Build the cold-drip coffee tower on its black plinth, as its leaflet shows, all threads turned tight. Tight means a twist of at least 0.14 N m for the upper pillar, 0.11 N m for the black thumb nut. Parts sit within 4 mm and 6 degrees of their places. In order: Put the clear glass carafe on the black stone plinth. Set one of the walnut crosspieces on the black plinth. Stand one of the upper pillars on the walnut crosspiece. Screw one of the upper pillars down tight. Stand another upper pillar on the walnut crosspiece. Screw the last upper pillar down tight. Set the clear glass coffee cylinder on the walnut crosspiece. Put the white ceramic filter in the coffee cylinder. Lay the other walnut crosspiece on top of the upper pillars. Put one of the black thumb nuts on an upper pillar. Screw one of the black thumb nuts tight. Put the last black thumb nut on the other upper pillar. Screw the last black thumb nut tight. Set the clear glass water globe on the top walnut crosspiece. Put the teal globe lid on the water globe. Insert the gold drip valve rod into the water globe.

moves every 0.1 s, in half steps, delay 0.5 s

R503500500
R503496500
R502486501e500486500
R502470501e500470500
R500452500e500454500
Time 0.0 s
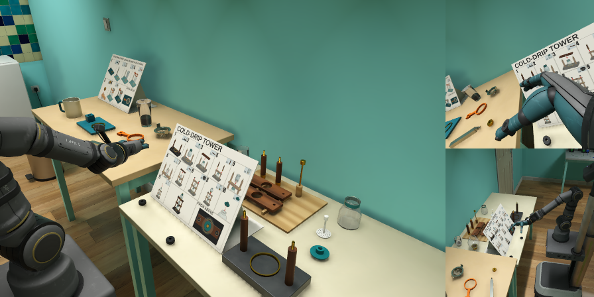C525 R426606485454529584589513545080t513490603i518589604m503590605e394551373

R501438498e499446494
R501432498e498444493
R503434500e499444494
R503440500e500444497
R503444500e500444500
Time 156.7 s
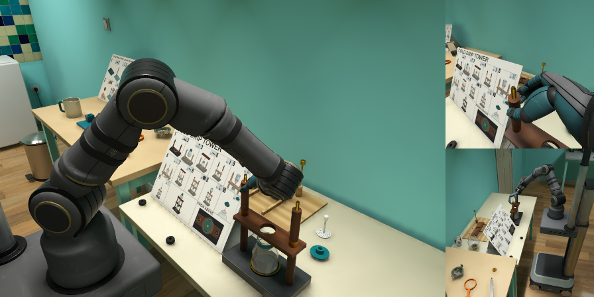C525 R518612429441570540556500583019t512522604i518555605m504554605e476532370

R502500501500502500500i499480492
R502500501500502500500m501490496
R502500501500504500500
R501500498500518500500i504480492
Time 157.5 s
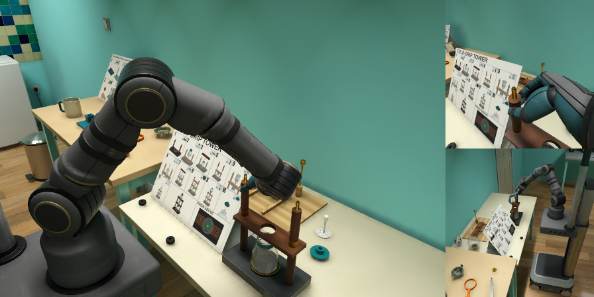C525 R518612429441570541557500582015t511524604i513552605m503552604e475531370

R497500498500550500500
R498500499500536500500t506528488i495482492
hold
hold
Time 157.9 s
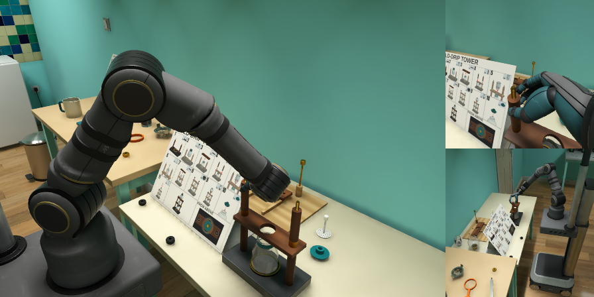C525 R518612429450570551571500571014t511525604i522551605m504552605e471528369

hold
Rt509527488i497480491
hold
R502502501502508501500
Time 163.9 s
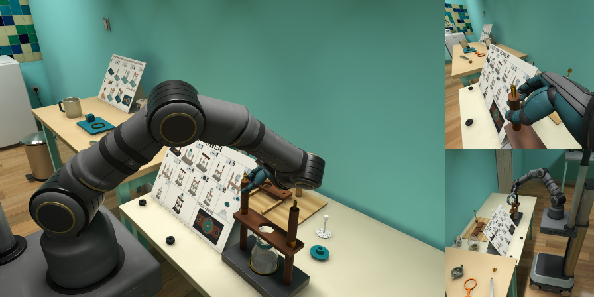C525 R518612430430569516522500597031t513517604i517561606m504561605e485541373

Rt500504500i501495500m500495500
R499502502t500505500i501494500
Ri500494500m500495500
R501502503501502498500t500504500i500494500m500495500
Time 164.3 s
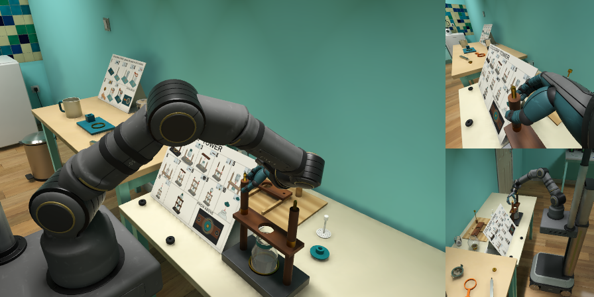C525 R518612430430569516522500597031t513517604i517561606m504561605e485541373

Rt500504500i500494500m500495500
Rt500501500m500495500
R500500500500502500500t500503499i500496499m500499499
Rt501515496i499489496m500496498
Rt502526490i499483493m500492496
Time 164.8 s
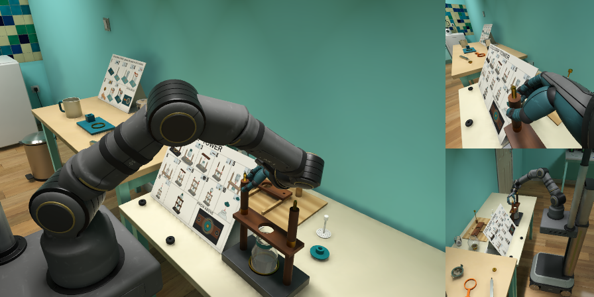C525 R518612430430569516523500597022t513521604i518556606m504556605e485541374

R499498497500502500500t503530487i499480491m500490496
Rt503530487i498479491m500489496
R500498500500502500500
R502498501500502500500t504529487m500489495
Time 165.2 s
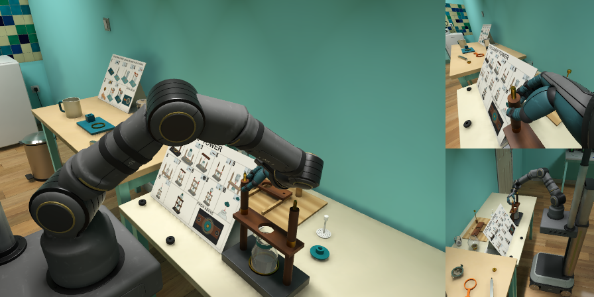C525 R518612431431570517523499597018t513522605i518553606m504553606e485541373

hold
R503500499500508500500
R502500497500522500500
R501500496500538500500
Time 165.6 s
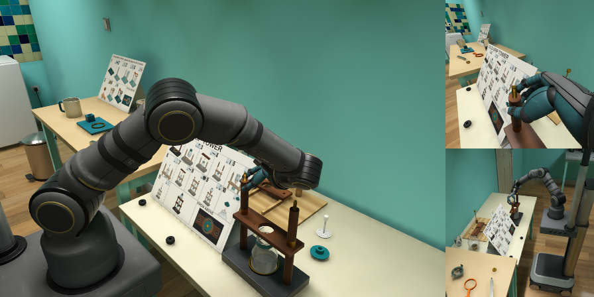C525 R518612431431570518525499597013t512525604i525549605m503553605e484540373

R502500494502548501500t506529487i493481490
R502500494502552501500
R503500495501554503500m502487495
R504502493499548502500
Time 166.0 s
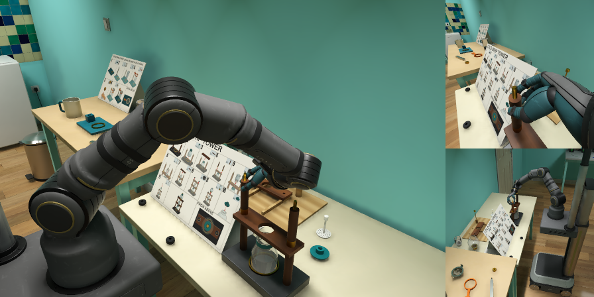C525 R518612431431570519527500596013t512525604i524549605m503552605e484540373

R504502493499534502500t509528488i499480491
hold
Rt503527488i499484493
hold
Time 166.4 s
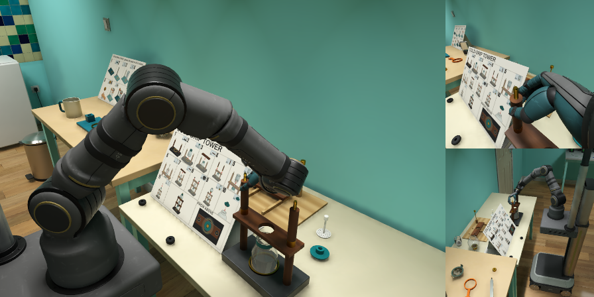C525 R518612431438570536550499587014t510525604i518551605m502553605e478534370

Ri496484492
R501500498500500500500
hold
Ri499485493m499488494
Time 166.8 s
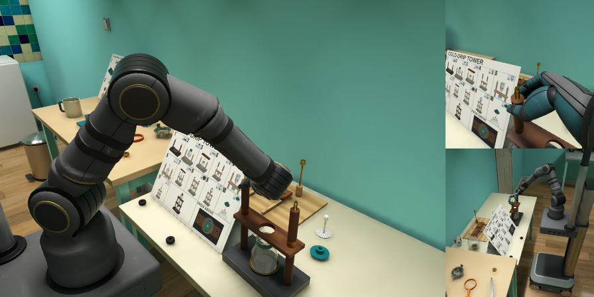C525 R518612431445569546564499577010t516527604i521547604m505553605e473530369

Rt501523489i500488494m499488494
Rt499520490i501489495m499486493
hold
R510498492t499511496i499494498m500492497
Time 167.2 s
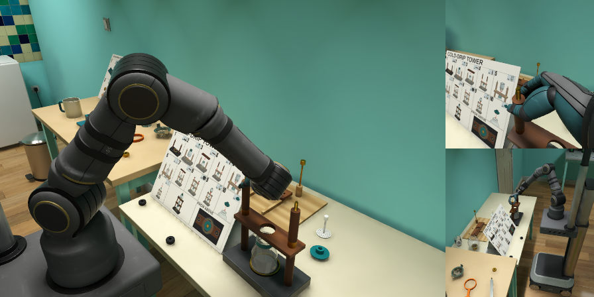C525 R517612431445569547564499577008t516528603i517546604m505552605e473530369

R511498491t501501499i495502500m501499499
R511498491497502501500t501499500i495504501m501500500
R511498491t501498500i498503500m501501500
R512488489t500498500i499502500m501501500
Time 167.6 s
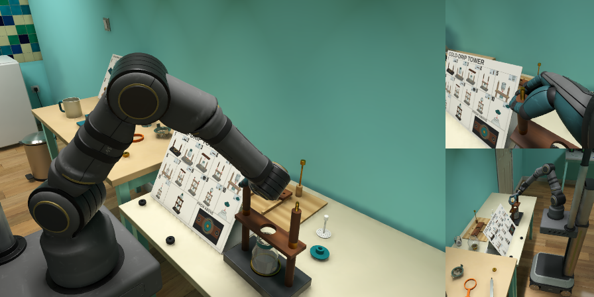C525 R517612432445569547564499577000t517534602i519541602m503551605e473529369

R520468484i499501499m500502499
R526448479t498491501i499509500m500507499
R533432476t496483501i501517500m499514499
R526428493500502500500t495476500i501524499m499519499
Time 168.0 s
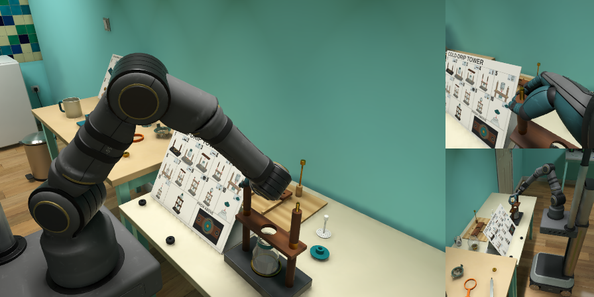C525 R517612431445569547564499577004t517532602i516545603m504553605e473530369

R507438533500504500500t496477500i502523500m499518500
R488450576498506499500t498481500i502518501m500516500
R474460608498508499500t500490500
R467466622498510499500m500505500
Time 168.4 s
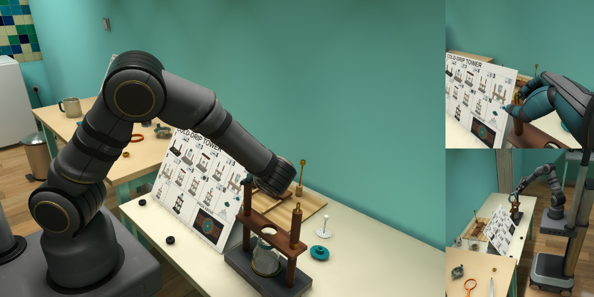C525 R520607429445570546565500576020t517524603i515555604m504558605e472529369

R464470630498512499500
R463472632498512499500
R463474632499512497500
R463476632499512497500
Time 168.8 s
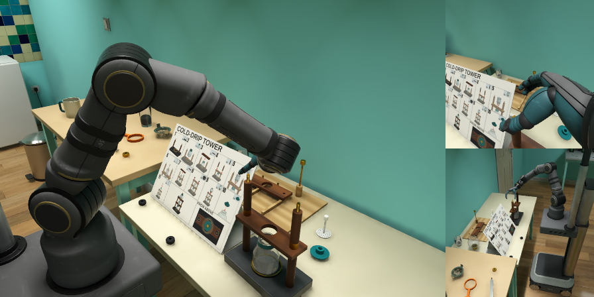C525 R521597434447570547566500575070t513498604i517582605m503580605e468526371

R463482632499512497500
R463486632497512498500
R463490632497512498500
R462492633498512499500
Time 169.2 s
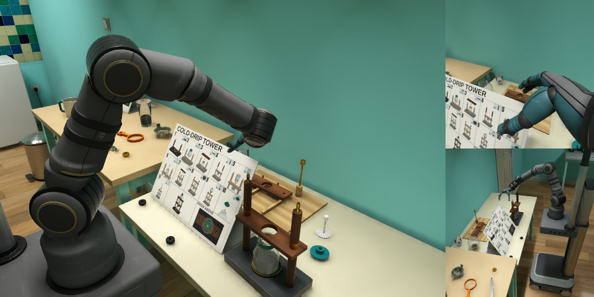C525 R516592456450571549571501571075t513496604i518583605m503583605e464523376

R462496633499510497500
R463498632499510497500
R464500630499510497500
R468500618499510497500
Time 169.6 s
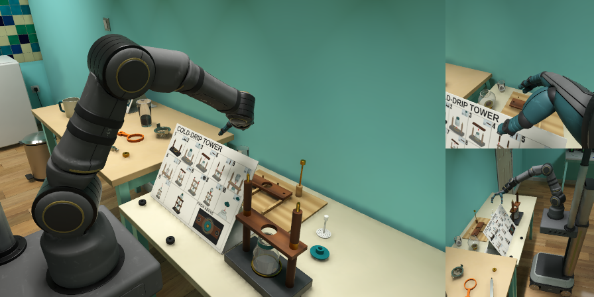C525 R510590477454572551575501566075t513496604i518583605m503583605e463524383

R472498597499510497500
R481498569
R489498538
hold
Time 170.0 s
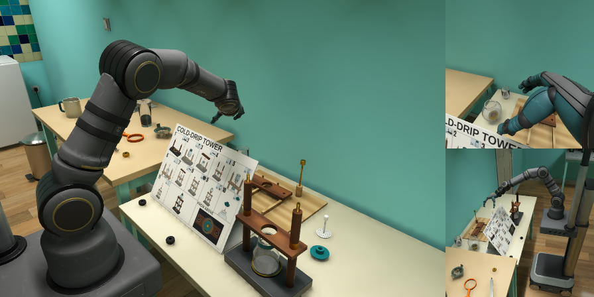C525 R504589499458573553579501562075t513496604i518583605m503583605e464528394

hold
hold
hold
hold
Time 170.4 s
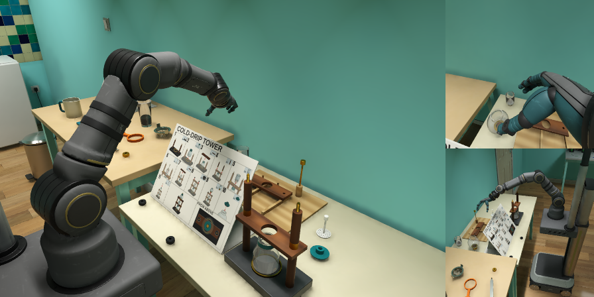C525 R499589514461574554581500558075t513496604i518583605m503583605e460532406

R502498497
R503500495
hold
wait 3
B503501500
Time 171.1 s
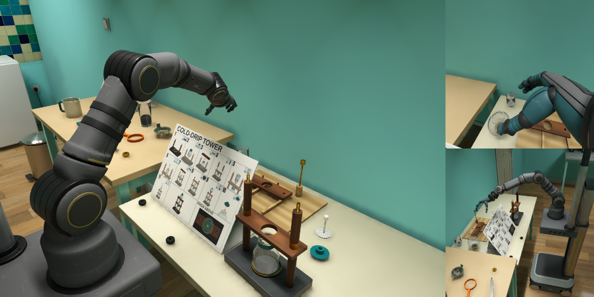C525 R499589516461574555582500558075t513496604i518583605m503583605e460533408

B511502500
B525505500
B539507501
B550510501
B558511501
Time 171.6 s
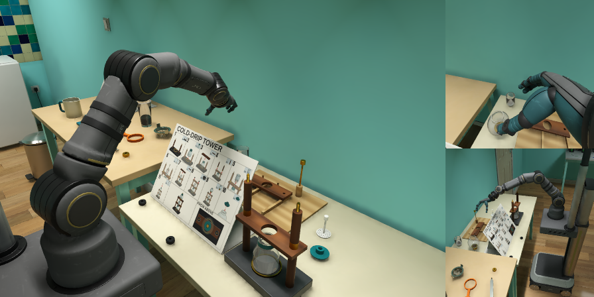C525 R499589515461574555582500558075t513496604i518583605m503583605e460533408

B562512501
B562512501
B559512501
B552510501
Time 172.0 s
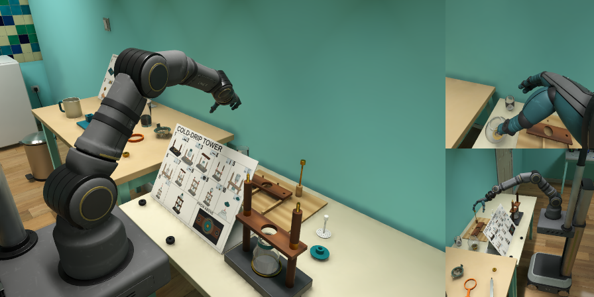C525 R503589520462574555582499558075t513496604i518583605m503583605e466533415

B543508501
B530506500
R499494494500500500500 B516503500
hold
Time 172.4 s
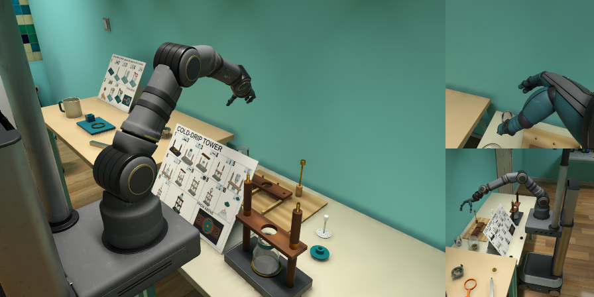C525 R517589541461574555582500558075t513496604i518583605m503583605e481533435

hold
hold
hold
hold
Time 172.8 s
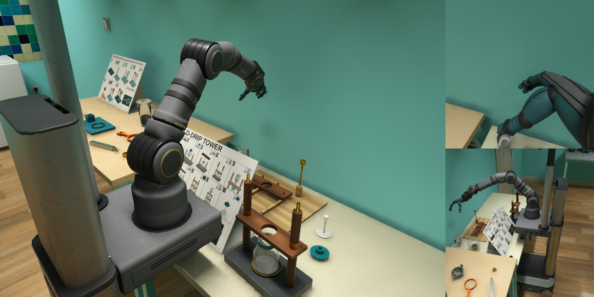C525 R531590559461574554581500558075t513496604i518583605m503583605e492533450

hold
R501504498
R501526498500502500500
R501558498500504500500
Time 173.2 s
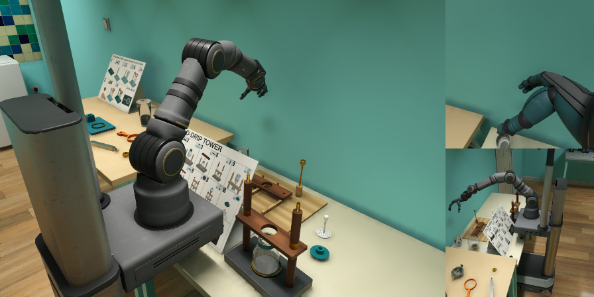C525 R531589559461574554581500558075t513496604i518583605m503583605e492533451

R498592499498508499500
R497616498498510499500
R497632498498512499500
R497638498498512499500
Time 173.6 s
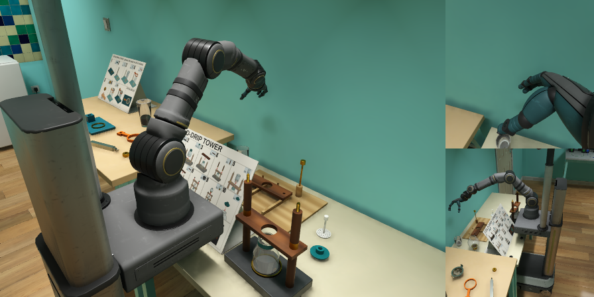C525 R531589559461574554581500558075t513496604i518583605m503583605e492533451

R497638498498512499500
R497636498498510499500
R496630502498510499500
R494620506498508499500
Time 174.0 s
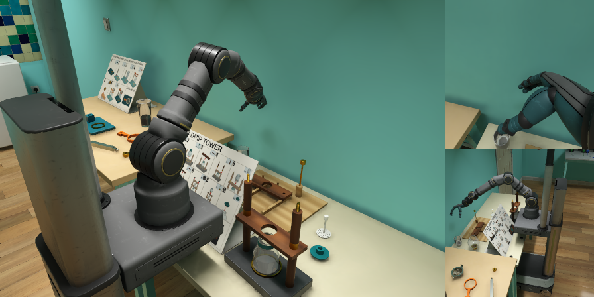C525 R531604559464575555584500555075t513496604i518583605m503583605e496536453

R493600510498508499500
R492578512
R494548508
hold
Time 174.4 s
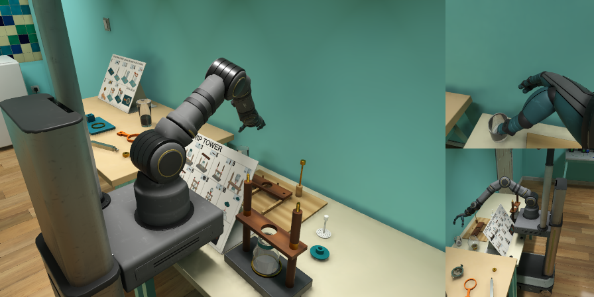C525 R530627559468576557587500549075t513496604i518583605m503583605e505547455

hold
hold
hold
hold
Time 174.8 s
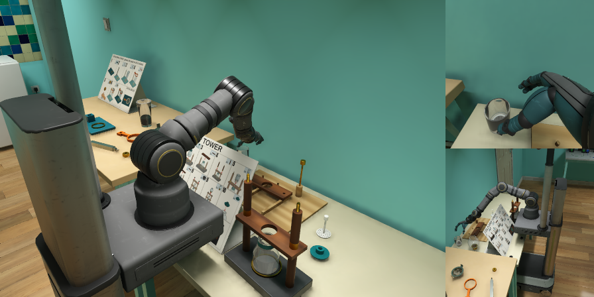C525 R529643561470577557589500546075t513496604i518583605m503583605e510560459

hold
R500496500
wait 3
R494514513
R486528524
R483538532
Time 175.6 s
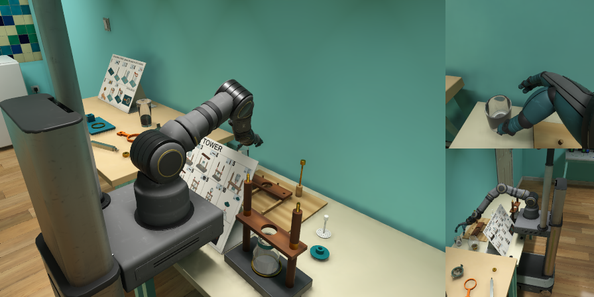C525 R529645561471577557589500546075t513496604i518583605m503583605e510562460

R482540531
R486536529
R488532525
R491522518
hold
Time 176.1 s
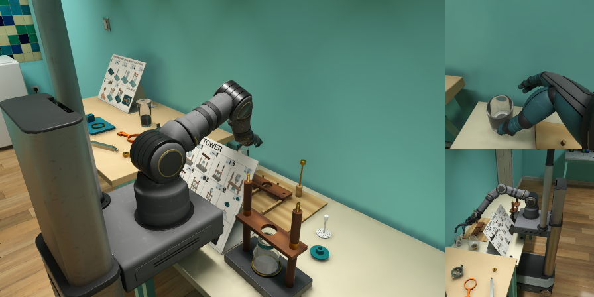C525 R528647563471577557589500546075t513496604i518583605m503583605e509564461

hold
hold
hold
Rt500507500i500495500m500495500
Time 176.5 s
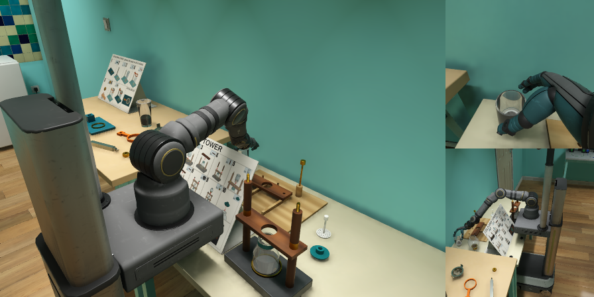C525 R525653568470577557589500546075t513496604i518583605m503583605e506571466

hold
Rt499506500i500496500m500495500
Rt499506500i500496500m500495500
Rt500507500i500496500m500495500
Rt500506500i500496500m500495500
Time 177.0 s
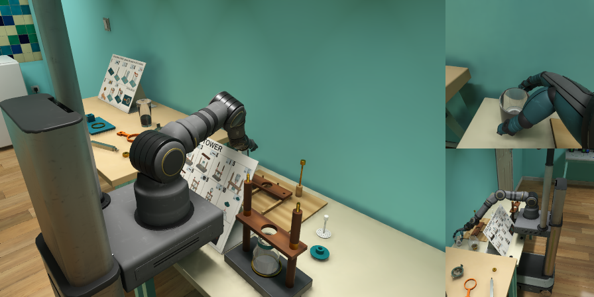C525 R525655569471577557589500546074t513496604i518583605m503583605e505573467

Rt500505500i500496500m500495500
Rt500505500i500496500m500495500
Rt500500501i500496500m500500501
Ri500499500m500501500
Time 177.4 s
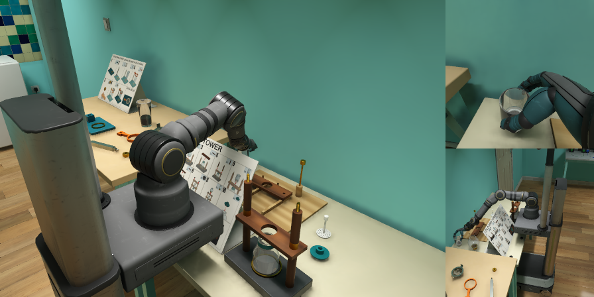C525 R525655569471577557589500546059t513504604i518577605m503576605e505573467

Rt500508500i500497500m500498500
Rt501517498i500492500m500494499
Rt501521496i500488499m500492499
hold
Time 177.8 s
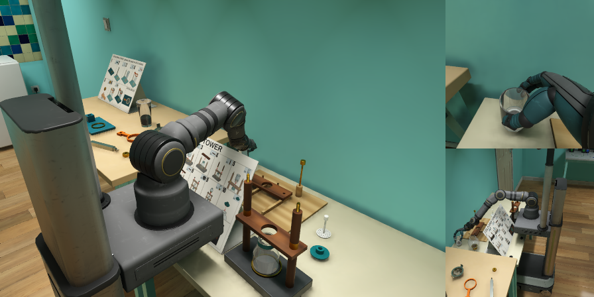C525 R525655569471577557589500546051t513508604i518572605m503572605e505573467

R501490498t501519497i499486499m500491499
R501474498
R501460498
R501456498
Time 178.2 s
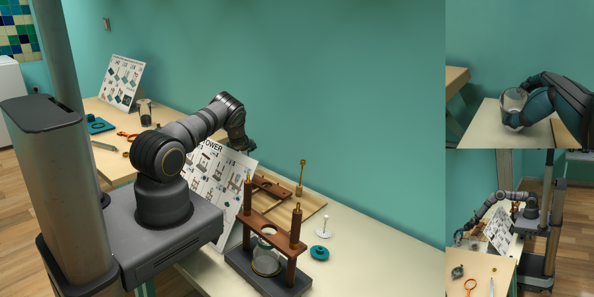C525 R525655569471577557589500546049t513510605i518572605m503572605e505573467

R501462498
R501476498
R501488498
hold
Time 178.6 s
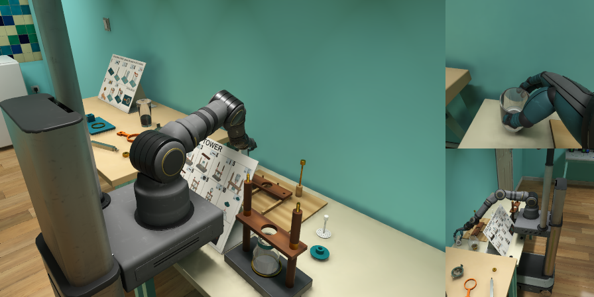C525 R525653569471576557589500546048t513510605i517571605m503571605e505572467

hold
R508480477500508500500
R516460455500514500500
R525434427500524500500
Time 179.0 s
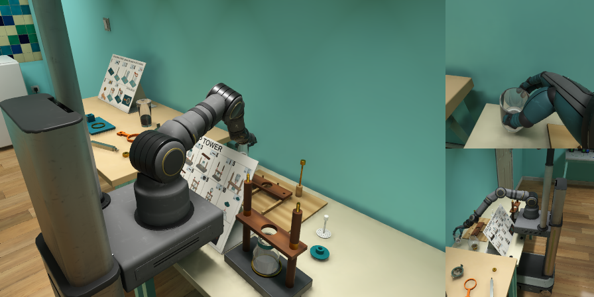C525 R525647569471576557589500546048t513510605i517571605m503571605e504566467

R527418412500528500500
R531410400500532500500e493394435
R533408397500534500500e484396431
R534408395499534502500
R534406395499534502500
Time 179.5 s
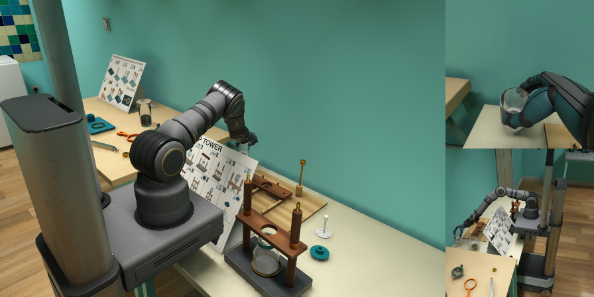C525 R526645567473577558590500543048t513510605i517571605m503571605e505563465

R534406395497534501500
R534406395498536499500
R533406397498536499500
R534406395500536500500
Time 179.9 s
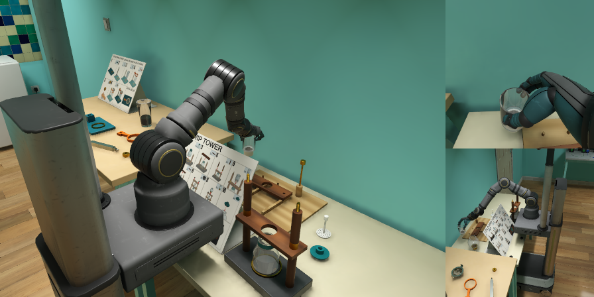C525 R531631552483576562596500527048t513510605i517571605m503571605e504546455

R534406395499534502500
R534408395499534502500
R534412395499536502500
R536418392500536500500
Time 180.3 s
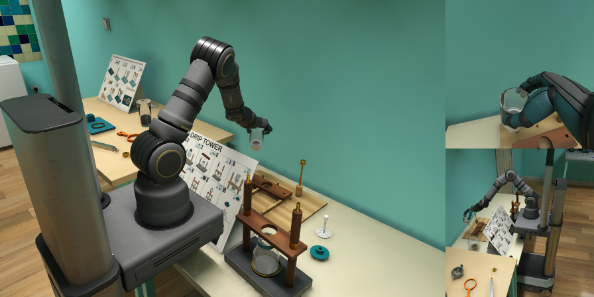C525 R537616536495577564600500508048t513510605i517571605m503571605e496531444

R538430386500536500500
R542444379500536500500
R544460373499536502500
R545474371499536502500
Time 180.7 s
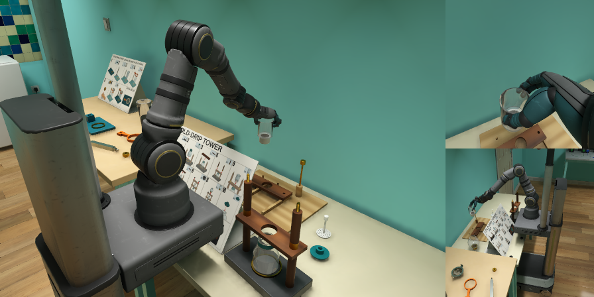C525 R542601519507577564599500489048t513510605i517571605m503571605e484521433

R545486369499536502500
R545494369498536499500
R545500369498534499500
R545500369500534500500
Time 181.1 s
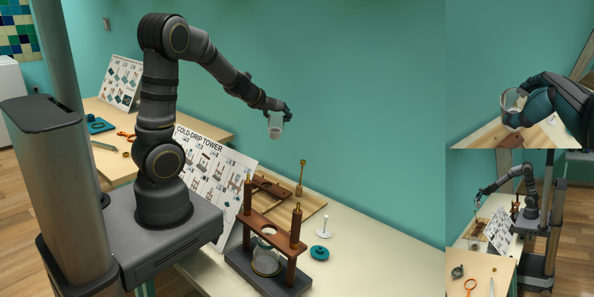C525 R549589500520577561595500469048t513510605i517571605m503571605e473517423

R546500370500534500500
R546500370499536502500
R545500371499534502500
R544500378499532502500
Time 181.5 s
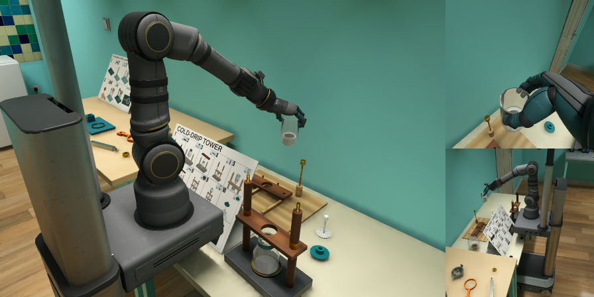C525 R556586479531577556587501450048t513510605i517571605m503571605e465516418

R537500395498528499500
R528500418498522499500
R519500450
hold
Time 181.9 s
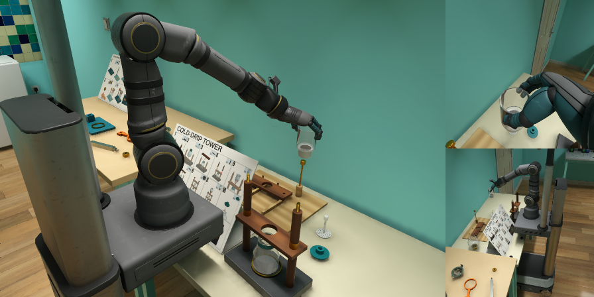C525 R563586460540577550577500437048t513510605i517571605m503571605e463516416

R504498493
R501498498500502500500
hold
hold
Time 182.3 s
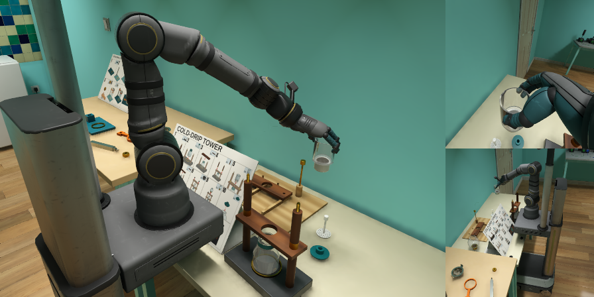C525 R570586441548577542565501424048t513510605i517571605m503571605e463516415

Rt500520497i500488499m501493499
hold
R502500501
R501502503
